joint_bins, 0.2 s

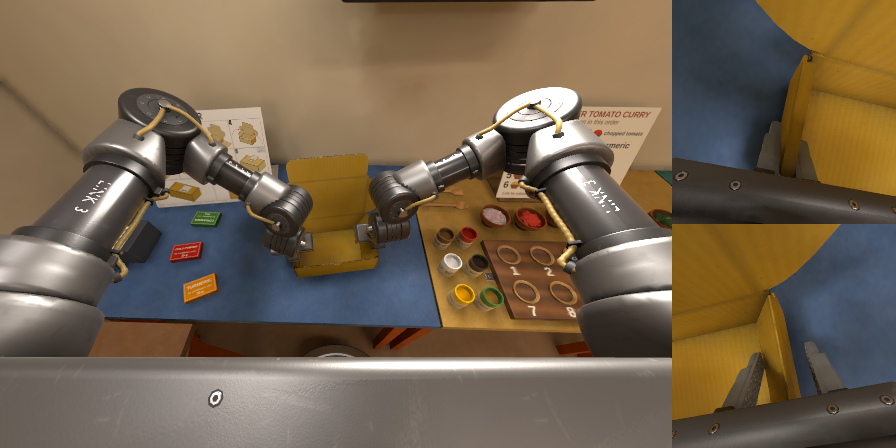R joints 92 12 -121 116 -63 -38 4, 493 -99 43, 45 7 -89, 14 -99 -1, 48. L joints 91 7 -125 117 -68 -35 28, 460 121 22, 39 5 -92, 13 -99 0, 9. Torso joints 739. Base. Head 0 54. Camera 120 0 625, 58 0 -81, 0 -100 0

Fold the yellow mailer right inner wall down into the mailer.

122 130 126 123 134 124 120 112 128 128 128 128 128 128 128 0 128 128 128 128 128 128
